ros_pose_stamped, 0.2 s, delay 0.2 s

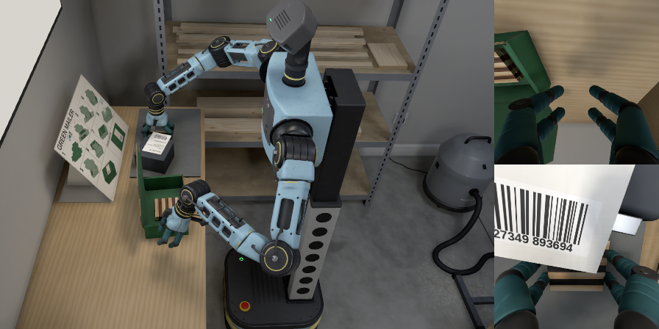R 497 -343 23, 0 0 -100, 100 -10 0, 78, tips 18 -47 131, 19 48 131, -19 47 131, -19 -47 131. L 432 237 125, 42 0 -91, 0 100 0, 35, tips 19 25 131, 19 -26 131, -19 -25 131, -19 26 131. Base. Camera 320 1122 1324, -10 -70 -70, -100 7 6
right_pose: {position: {x: 0.4973, y: -0.3434, z: 0.0226}, orientation: {x: 0.740, y: 0.672, z: -0.001, w: 0.001}}
right_gripper: {position: 0.0780}
right_thumb: {thumb_x: 0.0183, thumb_y: -0.0466, thumb_z: 0.1309}
right_index: {index_x: 0.0186, index_y: 0.0475, index_z: 0.1310}
right_middle: {middle_x: -0.0186, middle_y: 0.0470, middle_z: 0.1311}
right_ring: {ring_x: -0.0186, ring_y: -0.0474, ring_z: 0.1312}
left_pose: {position: {x: 0.4320, y: 0.2369, z: 0.1248}, orientation: {x: 0.002, y: 0.977, z: 0.000, w: 0.214}}
left_gripper: {position: 0.0348}
left_thumb: {thumb_x: 0.0189, thumb_y: 0.0254, thumb_z: 0.1312}
left_index: {index_x: 0.0186, index_y: -0.0256, index_z: 0.1308}
left_middle: {middle_x: -0.0186, middle_y: -0.0254, middle_z: 0.1310}
left_ring: {ring_x: -0.0186, ring_y: 0.0256, ring_z: 0.1306}
base: {forward: 0.0000, left: 0.0000, turn_left: 0.000}

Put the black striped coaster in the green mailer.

right_pose: {position: {x: 0.4974, y: -0.3480, z: 0.0430}, orientation: {x: 0.728, y: 0.685, z: 0.003, w: -0.001}}
right_gripper: {position: 0.0630}
right_thumb: {thumb_x: 0.0183, thumb_y: -0.0284, thumb_z: 0.1308}
right_index: {index_x: 0.0186, index_y: 0.0192, index_z: 0.1289}
right_middle: {middle_x: -0.0186, middle_y: 0.0188, middle_z: 0.1290}
right_ring: {ring_x: -0.0186, ring_y: -0.0213, ring_z: 0.1300}
left_pose: {position: {x: 0.4322, y: 0.2367, z: 0.1248}, orientation: {x: 0.002, y: 0.977, z: 0.000, w: 0.214}}
left_gripper: {position: 0.0352}
left_thumb: {thumb_x: 0.0189, thumb_y: 0.0256, thumb_z: 0.1312}
left_index: {index_x: 0.0186, index_y: -0.0250, index_z: 0.1307}
left_middle: {middle_x: -0.0186, middle_y: -0.0250, middle_z: 0.1309}
left_ring: {ring_x: -0.0186, ring_y: 0.0257, ring_z: 0.1306}
base: {forward: 0.0000, left: 0.0002, turn_left: 0.000}
